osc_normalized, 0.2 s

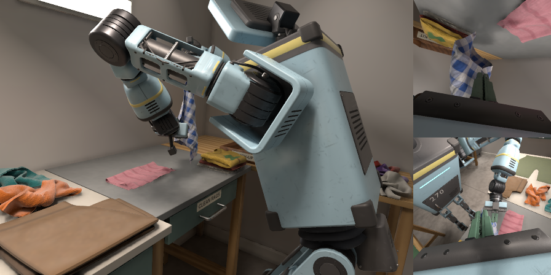R 476 -58 1224, -52 61 -59, 72 69 8, 3. L 477 4 988, 43 -82 -39, 89 46 0, 2. Base. Camera -200 793 1192, 55 -81 -19, -82 -57 7

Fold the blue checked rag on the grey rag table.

[-0.003, -0.014, -0.005, 0.003, -0.075, 0.111, 0.94, 0.001, 0.055, 0.031, 0.001, 0.000, -0.152, 0.95, 0.000, 0.000, 0.000]
